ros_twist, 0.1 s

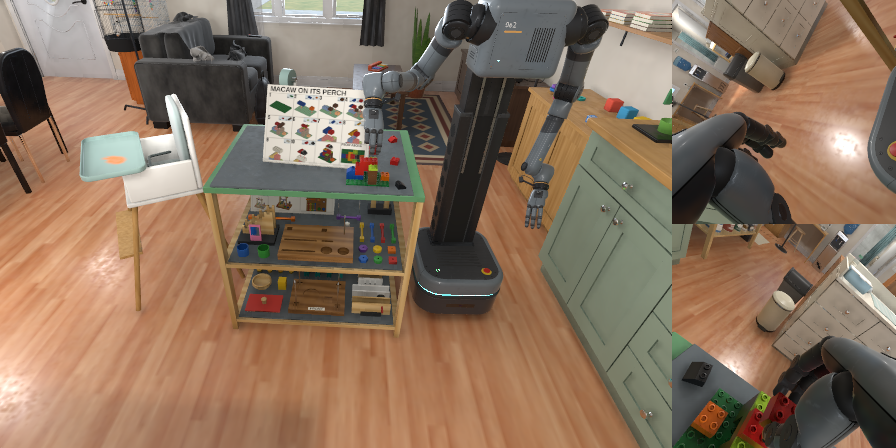R 264 -491 941, -1 -1 -100, 100 -4 -1, 25, tips 18 25 123, 25 67 124, 6 67 125, -14 43 57. L 113 260 541, 20 14 -97, -85 52 -9, 96, tips 17 13 122, 29 -106 123, 6 -107 125, -18 -107 121. Base. Camera 1532 -633 1520, -81 1 -59, -1 100 2

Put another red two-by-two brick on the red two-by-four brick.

right_twist: {linear: {x: -0.008, y: 0.004, z: -0.056}, angular: {x: 0.00, y: 0.00, z: 0.07}}
right_gripper: {position: 0.010}
right_thumb: {thumb_x: 0.000, thumb_y: 0.000, thumb_z: 0.000}
right_index: {index_x: 0.000, index_y: 0.000, index_z: 0.000}
right_middle: {middle_x: 0.000, middle_y: 0.000, middle_z: 0.000}
right_ring: {ring_x: 0.000, ring_y: 0.000, ring_z: 0.000}
left_twist: {linear: {x: 0.000, y: 0.000, z: 0.000}, angular: {x: 0.00, y: 0.00, z: 0.00}}
left_gripper: {position: 0.096}
left_thumb: {thumb_x: 0.000, thumb_y: 0.000, thumb_z: 0.000}
left_index: {index_x: 0.000, index_y: 0.000, index_z: 0.000}
left_middle: {middle_x: 0.000, middle_y: 0.000, middle_z: 0.000}
left_ring: {ring_x: 0.000, ring_y: 0.000, ring_z: 0.000}
cmd_vel: {linear: {x: 0.000, y: 0.000}, angular: {z: 0.00}}
